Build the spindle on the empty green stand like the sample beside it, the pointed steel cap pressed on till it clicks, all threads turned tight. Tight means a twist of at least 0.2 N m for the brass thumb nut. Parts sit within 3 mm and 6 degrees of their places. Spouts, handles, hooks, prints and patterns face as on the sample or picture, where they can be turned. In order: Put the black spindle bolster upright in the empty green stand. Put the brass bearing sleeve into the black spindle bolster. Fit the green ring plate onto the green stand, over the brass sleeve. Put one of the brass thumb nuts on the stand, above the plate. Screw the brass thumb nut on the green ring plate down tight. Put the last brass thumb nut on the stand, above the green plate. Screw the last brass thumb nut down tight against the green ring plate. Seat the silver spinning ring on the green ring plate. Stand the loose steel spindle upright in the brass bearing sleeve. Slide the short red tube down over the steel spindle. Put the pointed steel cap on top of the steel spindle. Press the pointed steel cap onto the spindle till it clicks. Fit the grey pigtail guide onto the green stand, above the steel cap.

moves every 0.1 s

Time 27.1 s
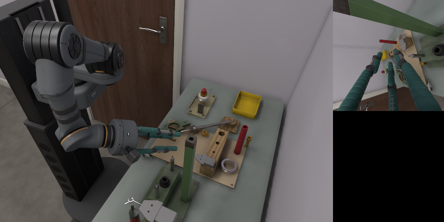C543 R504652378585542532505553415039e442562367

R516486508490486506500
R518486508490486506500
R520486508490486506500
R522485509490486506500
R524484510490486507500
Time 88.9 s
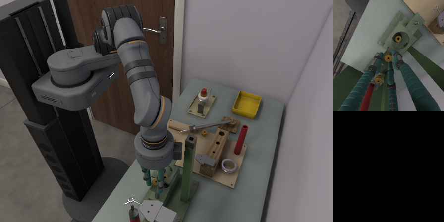C543 R491670350500600500549500587031e470568398

R500500500500446500500
R500500499500446500500
R500500500500446500500
R500500500500446501500
R500500500499446501500e502499499
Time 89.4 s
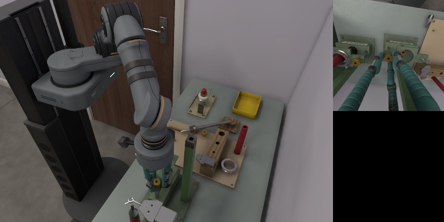C543 R491670350500600500450500587031e471565397

R500500500500446500500
R500500501500449500500
R500500500500461500500
R500500500500476500483
hold
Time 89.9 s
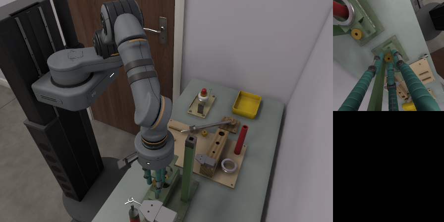C543 R491670350500600500403500525030e471564396

R500500500500504500500
R500500500500526500500e500505502
R500500499500545500500
R500500499500553500500
R500500499500554500500
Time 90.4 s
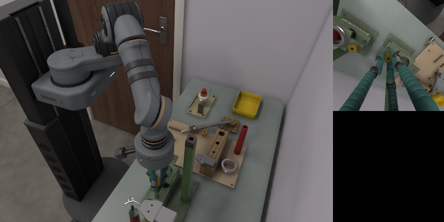C543 R491670350500600500431500572023e471565397

R500500499500554500500
R500500500500554500500e499504504
R500500500500554499500
R500499500500554499500
R500499500500554500500
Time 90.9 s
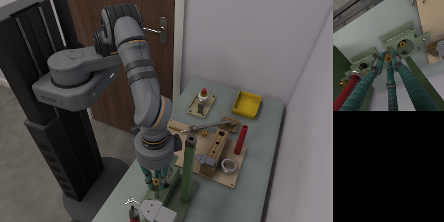C543 R491670350500600500526500597023e471567398

R500499500500554500500
R500499500500554499500
R501499500500554499500
R501499500500554500500
R501499500500551499500
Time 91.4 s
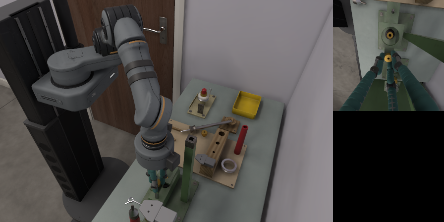C543 R491670350499600500596500528023e471568398

R501499500500539499500
R501499500500525500500
R501499500500512500500
Re498506505
Re498507504
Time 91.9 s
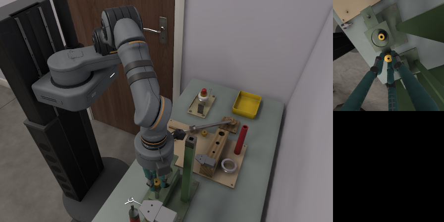C543 R491670350500600500599500486023e470569398

hold
hold
R501499500500497500510
R501499500500492500508
R501500500500474500500
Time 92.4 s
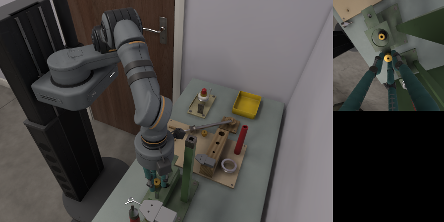C543 R491670350500600500600500491030e470570399

R500501500500455500500
R500500500500447500500
R500500500500446500500
R499500500500446500500
R499500500500446500500e499499499
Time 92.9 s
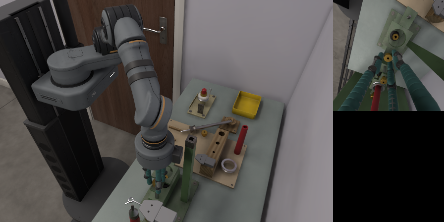C543 R491670350500600500566500576031e471567398

R500500500500446500500
R500500500500446500500
R500500500500446500500
R500501500500446501500
R500500500499447501500
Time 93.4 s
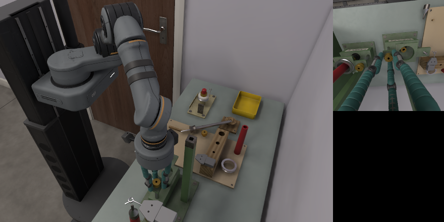C543 R491670350500600500469500595031e471566397

R500499500500446500500e500499500
R500500501500446500500
R500501500500449500500
R500500500500461500500
R500500499500476500484
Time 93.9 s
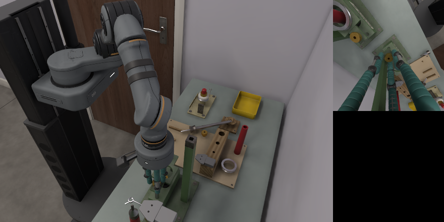C543 R491670350500600500405500532031e471564396

hold
R500500500500504500500
R500500500500525500500
R501500500500544500500
R501499500500553500500e500505504
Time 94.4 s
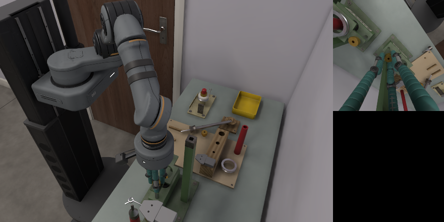C543 R491670350500600500417500556024e471564396

R501499500500554500500
R501499500500554500500
R501499500500554499500
R501499500500554499500
R501499500500554499500
